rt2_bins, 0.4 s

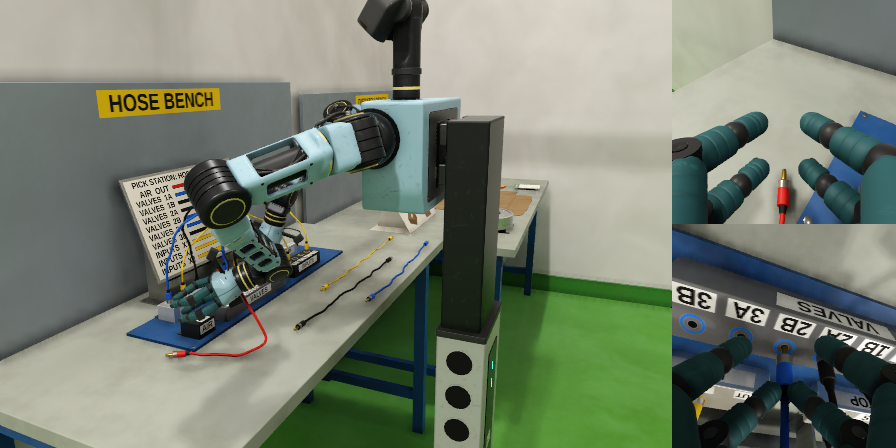R 479 -17 93, 30 11 -95, -35 94 0, 40, tips 19 -29 131, 19 28 131, -19 10 132, -19 -9 132. L 445 339 119, 76 53 -39, 57 -82 0, 20, tips 19 18 131, 19 -18 131, -19 -18 131, -19 18 131. Base. Camera -324 1145 574, 42 -87 -25, -90 -43 -2

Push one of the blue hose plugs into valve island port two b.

0 125 127 122 128 128 128 163 128 128 128 128 128 128 128 128 128 128 128 128 128 128 128 128 128 128 208 128 128 128 128 128 128 128 128 128 128 128 128 128 128 128
